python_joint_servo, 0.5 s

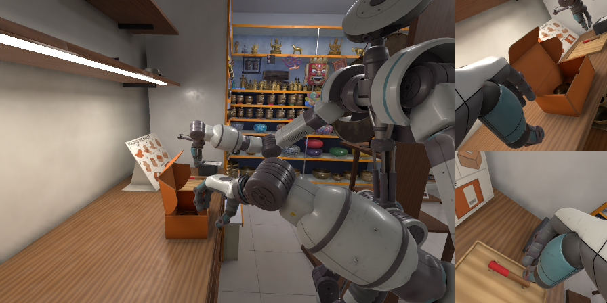R joints 49 35 -26 83 5 -112 93, 735 -482 947, 0 -1 -100, 2 -100 1, 3, tips 19 42 154, 31 62 152, 5 70 152. L joints 11 38 1 122 67 -58 -24, 576 233 1010, 31 -29 -91, -66 62 -42, 50, tips 21 -23 153, 30 -93 155, 6 -93 154. Torso joints 555. Base. Camera 528 796 1316, 1 -98 -22, -100 -2 3
right.servo_j([0.848, 0.606, -0.462, 1.442, 0.093, -1.960, 1.621])
right.gripper.move(0.003)
right.move_thumb(0.019, 0.042, 0.154)
right.move_index(0.031, 0.062, 0.152)
right.move_middle(0.005, 0.070, 0.152)
left.servo_j([0.186, 0.664, 0.016, 2.136, 1.167, -1.014, -0.420])
left.gripper.move(0.050)
left.move_thumb(0.021, -0.023, 0.153)
left.move_index(0.030, -0.093, 0.155)
left.move_middle(0.006, -0.093, 0.154)
torso.move(0.555)
base.move(0.000, 0.000, 0.000)

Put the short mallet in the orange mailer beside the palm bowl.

right.servo_j([0.852, 0.605, -0.462, 1.443, 0.094, -1.968, 1.617])
right.gripper.move(0.018)
right.move_thumb(0.022, 0.034, 0.154)
right.move_index(0.030, 0.068, 0.153)
right.move_middle(0.005, 0.079, 0.154)
left.move_thumb(0.021, -0.024, 0.153)
left.move_index(0.030, -0.094, 0.155)
